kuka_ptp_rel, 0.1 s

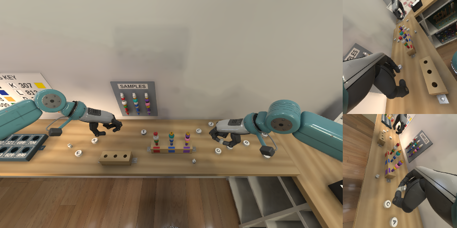R joints 52 61 -56 122 71 -59 -1, 420 -189 109, 0 0 -100, 58 82 0, 2, tips 18 34 106, 19 58 108, 7 44 64. L joints 59 61 -59 102 95 -60 -38, 465 250 107, 0 -1 -100, -38 93 -1, 14, tips 17 -27 107, 17 -67 108, 6 -44 74. Torso joints 350. Base. Head 0 45. Camera 135 0 548, 71 0 -71, 0 -100 0

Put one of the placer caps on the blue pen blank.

R: PTP_REL {A1 2.03, A2 -3.57, A3 -0.59, A4 -2.08, A5 1.88, A6 -2.08, A7 -3.31}
R: GRIP(0.0)
L: PTP_REL {A1 -1.88, A2 2.27, A3 0.51, A4 -0.90, A5 0.19, A6 2.22, A7 0.20}
L: GRIP(13.9)
